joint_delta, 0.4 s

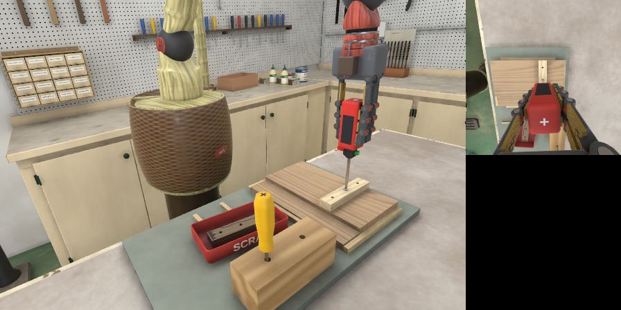R joints 7 29 15 87 -1 46 99, 670 -79 217, 3 -2 -100, 96 -26 3, 41. Torso joints 405. Base. Camera 821 -686 435, -58 71 -41, 79 61 -7

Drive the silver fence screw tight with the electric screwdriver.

R499498504504494489466491 B500500500
